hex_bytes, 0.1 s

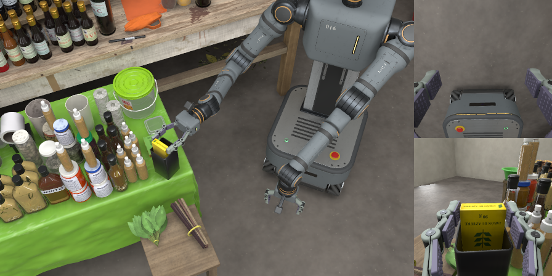R -181 1288 899, -67 -5 -74, -74 0 68, 60. L 244 1582 805, 0 100 0, -92 0 40, 106. Camera 2056, -2 81 58, 100 3 0

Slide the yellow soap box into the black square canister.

80E8097BB8008008007A2805803802800800800000
